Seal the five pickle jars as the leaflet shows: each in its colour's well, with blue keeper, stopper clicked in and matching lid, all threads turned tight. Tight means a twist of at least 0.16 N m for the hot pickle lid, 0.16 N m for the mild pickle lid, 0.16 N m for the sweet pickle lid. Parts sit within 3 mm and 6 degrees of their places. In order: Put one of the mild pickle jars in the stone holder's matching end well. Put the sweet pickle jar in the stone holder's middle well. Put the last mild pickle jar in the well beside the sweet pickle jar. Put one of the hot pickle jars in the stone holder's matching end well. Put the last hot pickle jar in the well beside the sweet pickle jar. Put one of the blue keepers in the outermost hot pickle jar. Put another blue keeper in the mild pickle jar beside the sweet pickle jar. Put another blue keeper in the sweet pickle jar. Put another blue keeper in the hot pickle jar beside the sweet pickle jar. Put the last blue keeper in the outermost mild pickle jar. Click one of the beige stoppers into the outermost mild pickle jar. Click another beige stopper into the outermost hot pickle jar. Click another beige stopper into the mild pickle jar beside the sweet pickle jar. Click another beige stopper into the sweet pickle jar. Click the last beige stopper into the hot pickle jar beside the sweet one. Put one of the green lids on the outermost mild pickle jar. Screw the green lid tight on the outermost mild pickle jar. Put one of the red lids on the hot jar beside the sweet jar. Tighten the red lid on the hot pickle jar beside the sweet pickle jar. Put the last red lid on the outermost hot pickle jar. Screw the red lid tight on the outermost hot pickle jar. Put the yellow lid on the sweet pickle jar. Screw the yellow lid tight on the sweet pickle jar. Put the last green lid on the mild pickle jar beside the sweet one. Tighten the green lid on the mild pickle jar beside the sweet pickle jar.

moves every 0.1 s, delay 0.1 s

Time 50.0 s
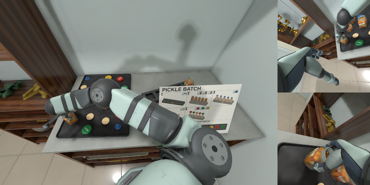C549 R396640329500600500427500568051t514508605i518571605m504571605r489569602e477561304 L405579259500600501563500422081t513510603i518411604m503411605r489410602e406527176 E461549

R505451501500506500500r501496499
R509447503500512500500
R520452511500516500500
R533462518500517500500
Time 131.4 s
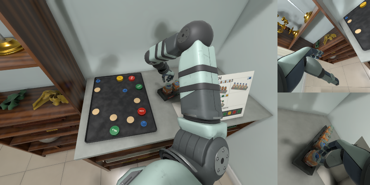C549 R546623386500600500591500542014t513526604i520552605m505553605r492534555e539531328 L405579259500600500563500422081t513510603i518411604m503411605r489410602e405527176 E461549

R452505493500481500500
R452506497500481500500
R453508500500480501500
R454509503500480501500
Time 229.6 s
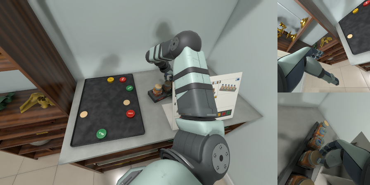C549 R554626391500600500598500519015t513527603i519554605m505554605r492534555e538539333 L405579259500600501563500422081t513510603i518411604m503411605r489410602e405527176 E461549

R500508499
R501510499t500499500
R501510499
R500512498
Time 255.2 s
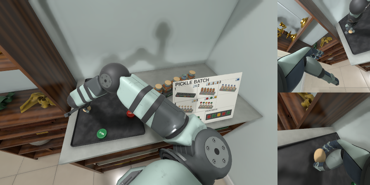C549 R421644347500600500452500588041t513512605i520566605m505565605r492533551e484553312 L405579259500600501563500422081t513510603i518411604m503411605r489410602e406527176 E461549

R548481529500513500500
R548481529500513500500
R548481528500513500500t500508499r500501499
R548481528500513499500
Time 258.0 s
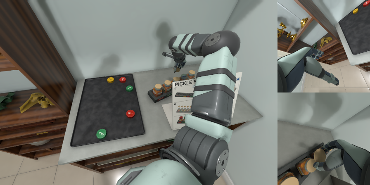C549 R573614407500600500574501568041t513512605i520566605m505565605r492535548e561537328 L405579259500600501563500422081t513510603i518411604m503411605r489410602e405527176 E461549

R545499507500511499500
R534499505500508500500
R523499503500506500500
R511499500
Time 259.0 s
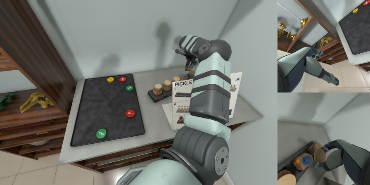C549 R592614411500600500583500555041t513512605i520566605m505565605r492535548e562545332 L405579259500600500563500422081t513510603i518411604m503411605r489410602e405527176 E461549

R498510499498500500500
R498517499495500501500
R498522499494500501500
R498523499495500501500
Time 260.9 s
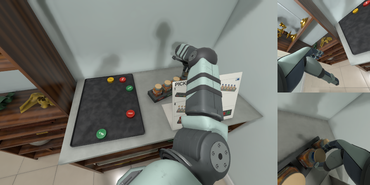C549 R590627411499600492583505555041t513512605i520566605m505565605r492535548e559554336 L405579259500600500563500422081t513510603i518411604m503411605r489410602e405527176 E461549

R498506498
R499508498
R500506498
hold
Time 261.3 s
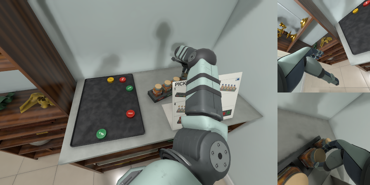C549 R590630411499600492583505555041t513512605i520566605m505565605r492535548e559555337 L405579259500600500563500422081t513510603i518411604m503411605r489410602e405527176 E461549

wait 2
R500501498t500503500i500498500m500498500
R500499497t500499500i500499500m500499500
Ri500501500m500501500
R499497498
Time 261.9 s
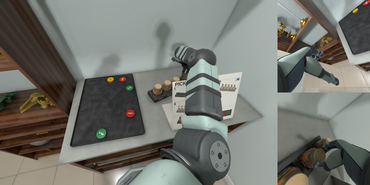C549 R590630411499600492583505555042t513511605i520567605m505566605r492535548e559555337 L405579259500600500563500422081t513510603i518411604m503411605r489410602e405527176 E461549

R499495498t500499500i500501500m500501500
R499493498i500501500m500501500
R499488498t500497500i500503500m500503500
R498485499
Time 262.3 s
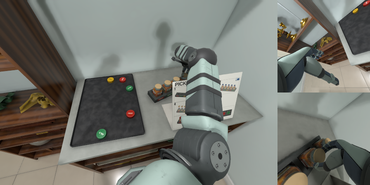C549 R590629410499600492583505555045t513510605i520568605m505568605r492535548e559554336 L405579259500600500563500422081t513510603i518411604m503411605r489410602e405527176 E461549

R499488499i500501500r500499502
Rr500499504
Rr500499505
Rr500499505
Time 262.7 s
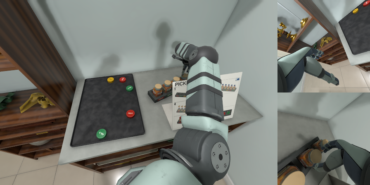C549 R589625410499600492583506555050t513508605i520570605m505570605r492534550e559552336 L405579259500600501563500422081t513510603i518411604m503411605r489410602e405527176 E461549

Rt500502500i500498500m500498500r500500504
Rt500505500i500495500m500495500
Rt500509500i500492500m500492500r500500501
Rt500511500i500490500m500490500
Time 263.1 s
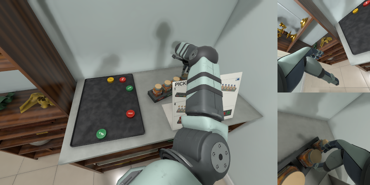C549 R589625410499600492583506555046t513509605i520568605m505568605r492534555e558552336 L405579259500600500563500422081t513510603i518411604m503411605r489410602e405527176 E461549

Rt500511500i500489500m500490500
Rt500502500i500498500m500499500
Rt500508498i499496499m500496499r500500498
Rt500501500i500498500m500498500r499500500
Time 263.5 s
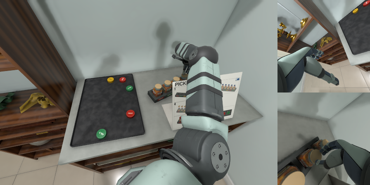C549 R589625410499600492583506555025t513520605i520557605m505558605r492534555e558552336 L405579259500600500563500422081t513510603i518411604m503411605r489410602e405527176 E461549

Rt500501500i500499500m500499500r500500501
Rt500506498i500497499m500497499r500500499
Rt500501500i500499500m500499500r500500501
Rt500505499i500498500m500498500r500500499
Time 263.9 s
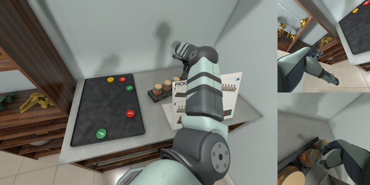C549 R589625410499600492583505555020t513523604i520556605m505556605r492534555e558552336 L405579259500600500563500422081t513510603i518411604m503411605r489410602e405527176 E461549

Rt501508498i500496499m500496499r500500498
Rt500498500i500501500m500501500r500500501
R499500498t500496502i500502501m500501501r500500501
R499504498t499494502
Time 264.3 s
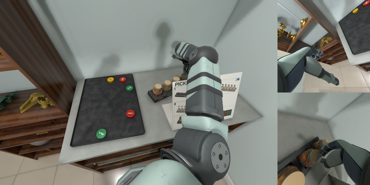C549 R589625410499600492583506555011t513530603i520553604m505553604r491534554e558552336 L405579259500600500563500422081t513510603i518411604m503411605r489410602e405527176 E461549

R500508499
R500509499
R500509499
R499511498
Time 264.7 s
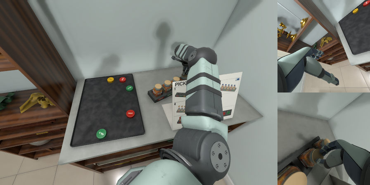C549 R589627411499600492583505555019t513524605i520555605m505555605r491534555e558553336 L405579259500600500563500422081t513510603i518411604m503411605r489410602e405527176 E461549

R500514497
R500514497i501501500
R500512498
R500506498
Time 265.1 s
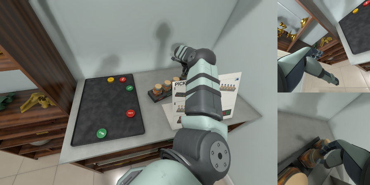C549 R590628412500600494583503555018t512524605i519554605m505555605r491534555e559555338 L405579259500600501563501422081t513510603i518411604m503411605r489410602e405527177 E461549

R499499498i501502501
R499494498i501502502m500501500
R499490498
R500490497
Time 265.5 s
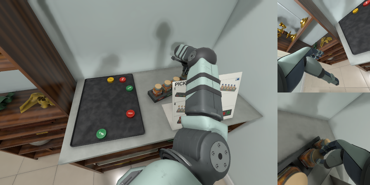C549 R589627411499600492583505555019t512524605i520556605m505555605r491534555e558553336 L405579259500600500563500422081t513510603i518411604m503411605r489410602e405527176 E461549

R500493497i499499499
hold
hold
hold
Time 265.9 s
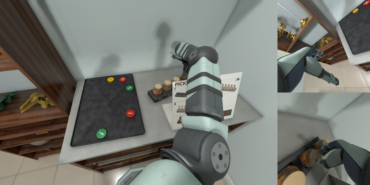C549 R589625411499600492583505555019t512523605i520555605m505556605r491534555e558552336 L405579259500600501563500422081t513510603i518411604m503411605r489410602e405527176 E461549

hold
R498487498t500498500i500502500m500502500
R493477497500499500500t500494500i500505500m500505500
R476481496500495500500t500491500i500509500m500508500
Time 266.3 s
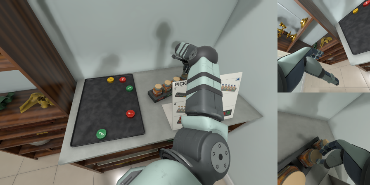C549 R589624410499600492583506555020t512523605i520556605m505556605r491534555e558551335 L405579259500600500563500422081t513510603i518411604m503411605r489410602e405527176 E461549

R458495494501491500500t500489500i500510500m500510500
R447504493501488500500t500489500i500511500m500511500
R444508493501486500500t500489500i500511500m500511500
R443509493502486501500t500488500i500511500m500511500
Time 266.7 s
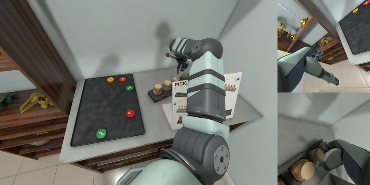C549 R574620409500600493577505564042t512512605i520567605m505567605r491534555e556544333 L405579259500600500563500422081t513510603i518411604m503411605r489410602e405527176 E461549

R443509492502486501500t500490500i500509500m500509500e490495500
R443509492501486501500m500506500
R444510492501486501500
R442510493501485501500
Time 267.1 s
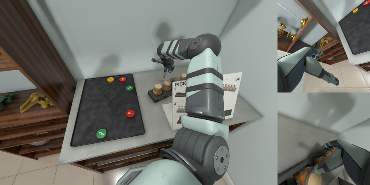C549 R551625407500600494562504578066t512500605i520579605m505579605r491534555e552541333 L405579259500600500563500422081t513510603i518411604m503411605r489410602e405527176 E461549

R443510493501486501500
R443510493502486501500
R444510492502486501500
R444510492501485501500
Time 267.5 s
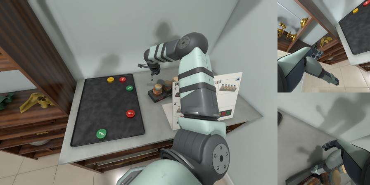C549 R527629404500600496545503589068t512499605i520579605m505579605r491534555e542541334 L405579259500600500563500422081t513510603i518411604m503411605r489410602e405527176 E461549

R443510492501485500500
R444510493501486500500
R444510493501486501500
R450509493501487501500
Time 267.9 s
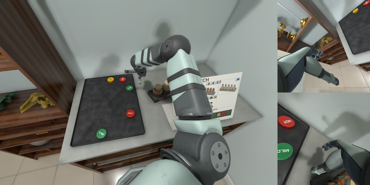C549 R503634402501600498525502597068t512499605i520579605m505579605r491534555e530543334 L405579259500600501563500422081t513510603i518411604m503411605r489410602e405527176 E461549

R457507494501489501500
R467505496501492501500
R478504497501495501500
R490502498501497501500
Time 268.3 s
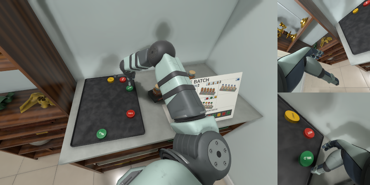C549 R485637400500600499509501600068t512499605i520579605m505579605r491534555e520547334 L405579259500600501563500422081t513510603i518411604m503411605r489410602e406527176 E461549

R497500499
hold
hold
hold
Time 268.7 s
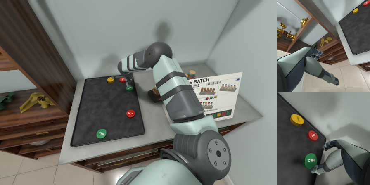C549 R482638399500600500506500600068t512499605i520579605m505579605r491534555e518547333 L405579259500600501563500422081t513510603i518411604m503411605r489410602e405527176 E461549

hold
R502499500
hold
R502500500
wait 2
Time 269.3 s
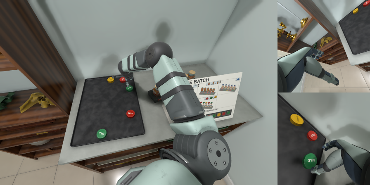C549 R482638400500600500507500600068t512499605i520579605m505579605r491534555e518547333 L405579259500600501563500422081t513510603i518411604m503411605r489410602e406527176 E461549

hold
R502509498
R503520498
R504529498
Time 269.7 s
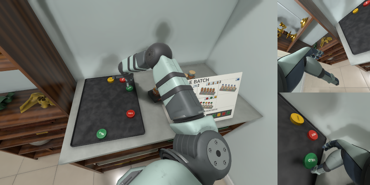C549 R483640400500600500507500600068t512499605i520579605m505579605r491534555e518548334 L405579259500600501563500422081t513510603i518411604m503411605r489410602e406527176 E461549

R504531498
R503526498
R501517498
R500508499500500500500
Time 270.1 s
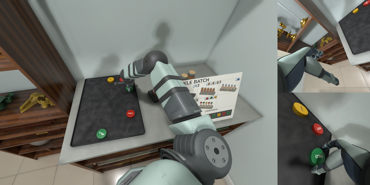C549 R484652399500600500507500600068t512499605i520579605m505579605r491534555e517556336 L405579259500600500563500422081t513510603i518411604m503411605r489410602e406527176 E461549

R501503499
hold
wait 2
Rt500502500i500496500m500496500
Rt500504500i500495500m500495500
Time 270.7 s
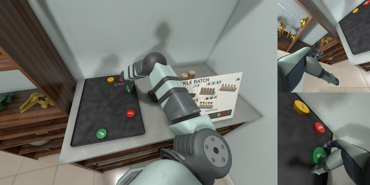C549 R484654399500600500507500600068t512499605i520579605m505579605r491534555e516557336 L405579259500600501563500422081t513510603i518411604m503411605r489410602e406527176 E461549

Ri500495500m500495500
Rt500504500i500495500m500495500
Rt500504500i500495500m500495500
Ri500495500m500495500
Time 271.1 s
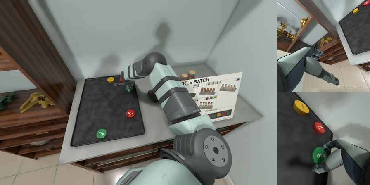C549 R484654399500600500507500600057t512503605i520572605m505573605r491534555e516557336 L405579259500600501563500422081t513510603i518411604m503411605r489410602e406527176 E461549

Rt500504500i500495500m500495500
Rt500499500i501500500m500495500
Rt501500500i500499500m500499500
Rt501507500i500497500m500498500r500500499
Rt501516500i499493500m500495499r500500498
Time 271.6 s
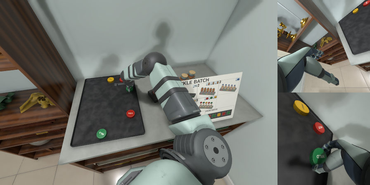C549 R484654399500600500507500600053t513503605i520570605m505568605r491534555e516557336 L405579259500600501563500422081t513510603i518411604m503411605r489410602e406527176 E461549

Rt500519498i499491499m500493498r500500497
R500496499m500492498
R500490499t500518498i499490499m500491498r500500498
R504482500500498500500r500500498
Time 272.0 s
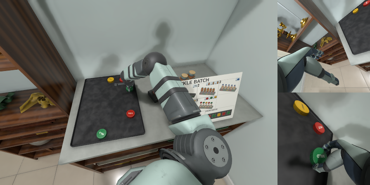C549 R484653399500600500507500600049t512507605i520569605m505568605r491534553e516557336 L405579259500600501563500422081t513510603i518411604m503411605r489410602e406527176 E461549

R511475501500496500500r500500498
R521472504500491500500r500500498e530478501
R531475506500486500500
R536479507500483500500r500501498
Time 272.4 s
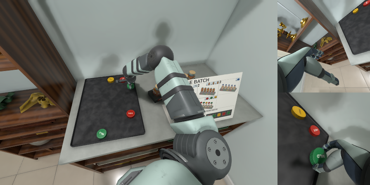C549 R488644400500600500500500600049t512507604i520569605m505568605r491534550e523550336 L405579259500600501563500422081t513510603i518411604m503411605r489410602e406527176 E461549

R538480507500481500500
R537479507500481501500
R536480506500481501500r500501499
R536480506500481500500
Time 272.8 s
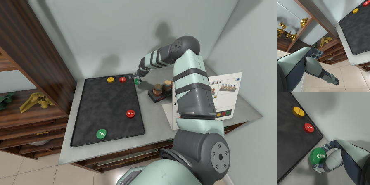C549 R503636403500600500475500597049t512507604i520569605m505568605r491535548e542543335 L405579259500600501563500422081t513510603i518411604m503411605r489410602e405527176 E461549

R537480506500481500500
R537480506500482500500
R537479507500482500500
R537479507501481500500
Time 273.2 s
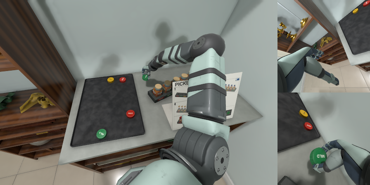C549 R518628406500600500450500587049t512507604i520569605m505568605r491535548e557541332 L405579259500600501563500422081t513510603i518411604m503411605r489410602e405527176 E461549

R537480507501481500500
R537480506500481500500
R537479507500482500500
R536480506500482500500
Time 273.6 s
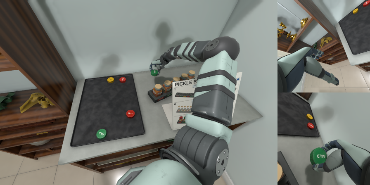C549 R533620409500600500428500569049t512507604i520569605m505568605r491536548e566542329 L405579259500600501563500422081t513510603i518411604m503411605r489410602e405527176 E461549

R534481506500483500500
R530484504500485500500
R523487503500488500500
R514492501500493500500
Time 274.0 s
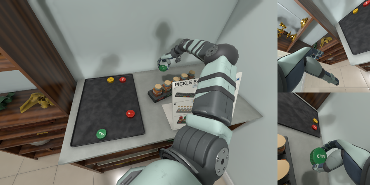C549 R547613412500600500413500550049t512507604i520569605m505568605r491536548e569549331 L405579259500600500563500422081t513510603i518411604m503411605r489410602e405527176 E461549

hold
R501498498
hold
R500499498500500500500
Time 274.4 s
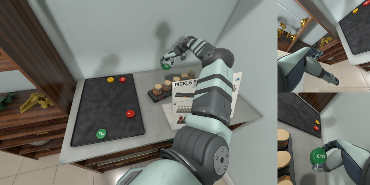C549 R550611412500600500410500544049t512507604i520569605m505568605r491536548e569552332 L405579259500600500563500422081t513510603i518411604m503411605r489410602e405527176 E461549

hold
hold
hold
R499498498
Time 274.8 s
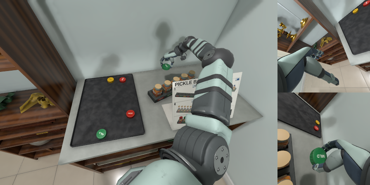C549 R551611412500600500410500544049t512507604i520569605m505568605r491536548e569552332 L405579259500600500563500422081t513510603i518411604m503411605r489410602e405527176 E461549

R498498497
hold
hold
hold
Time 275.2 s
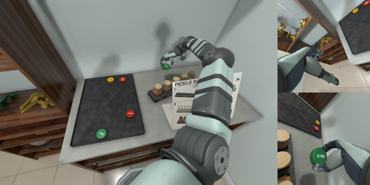C549 R550611412500600500410500544049t512507604i520569605m505568605r491536548e569551332 L405579259500600500563500422081t513510603i518411604m503411605r489410602e405527176 E461549

B499497500
B495489500
B488476500
B482464500
B478453500
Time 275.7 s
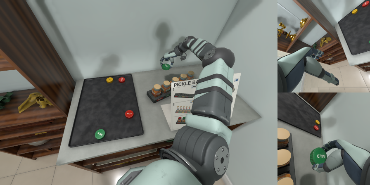C549 R551610412501600500410501544049t512507604i520569605m505568605r491536548e572551332 L406579259501600501563500422081t513510603i518411604m503411605r489410602e407527176 E461549

B475447500
B472443499
R499499499 B472443499
B473444500
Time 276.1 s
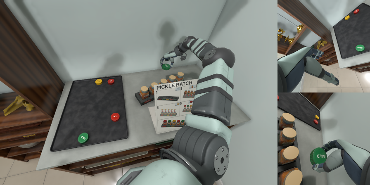C549 R550611412500600500410500544049t512507604i520569605m505568605r491536548e569551331 L405579259500600500563501422081t513510603i518411604m503411605r489410602e405527175 E461549

B477451500
Rt502518498r500501499 B480459500
B485469500
B491482500
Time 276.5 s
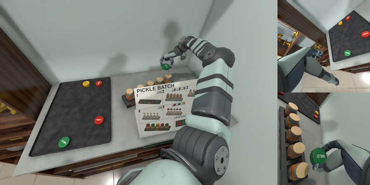C549 R549611412500600500410500544049t512507604i520569605m505568605r491536547e568551331 L404579259500600500563500422081t513510603i518411604m503411605r489410602e403528175 E461549

hold
hold
hold
hold
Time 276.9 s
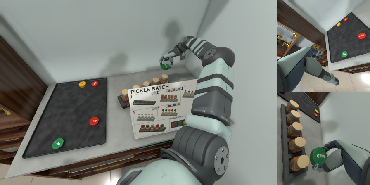C549 R549611412500600500410500544049t513507604i520569605m505568605r491536547e568551331 L404579259500600501563500422081t513510603i518411604m503411605r489410602e404528175 E461549

hold
hold
hold
hold
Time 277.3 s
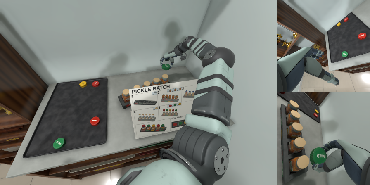C549 R550611412500600500410500544049t513507604i520569605m505568605r491536547e569551331 L405579259500600500563500422081t513510603i518411604m503411605r489410602e405527176 E461549

hold
hold
R502507496
R504517493499500501500t500517499
